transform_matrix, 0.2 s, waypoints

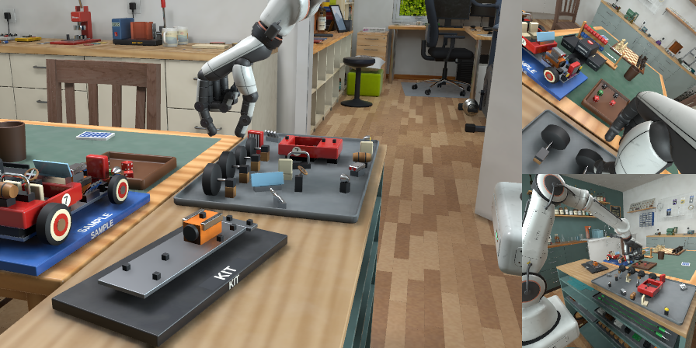R 727 44 870, -1 1 -100, 100 9 0, 21, tips 21 37 176, 22 96 178, 9 62 106, -14 57 94, -30 55 85. Base. Camera 287 1131 1137, 30 -91 -30, -95 -32 1
matrix: -0.086 0.996 -0.005 0.727 0.996 0.086 0.005 0.044 0.006 -0.005 -1.000 0.870; gripper: 0.021; thumb: 0.021 0.037 0.176; index: 0.022 0.096 0.178; middle: 0.009 0.062 0.106; ring: -0.014 0.057 0.094; little: -0.030 0.055 0.085
base: 0.000 0.000 0.000

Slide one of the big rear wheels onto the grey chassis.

matrix: -0.074 0.997 -0.008 0.728 0.997 0.074 -0.003 0.041 -0.003 -0.008 -1.000 0.868; thumb: 0.022 0.036 0.176; little: -0.030 0.056 0.085
